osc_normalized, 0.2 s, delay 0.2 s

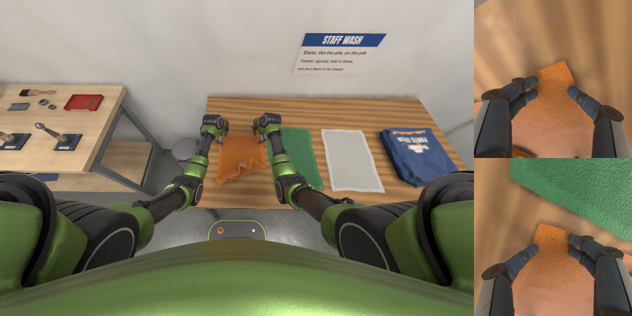R 657 -132 841, -3 -1 -100, -87 -49 3, 45, tips 0 -32 145, 12 30 147, -12 30 147. L 649 85 842, -3 1 -100, 88 -47 -3, 45, tips 0 31 146, 12 -31 146, -12 -31 147. Base. Head 0 63. Camera 98 0 1663, 45 0 -89, 0 -100 0

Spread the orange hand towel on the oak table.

[0.000, 0.001, -0.003, 0.000, 0.000, 0.000, 0.28, 0.000, 0.000, 0.000, 0.000, 0.000, 0.000, 0.000, 0.000, 0.000, 0.000, 0.000, 0.000, 0.000, 0.000, 0.000, 0.28, 0.000, 0.000, 0.000, 0.000, 0.000, 0.000, 0.000, 0.000, 0.000, 0.000, 0.000, 0.000, 0.000, 0.000]
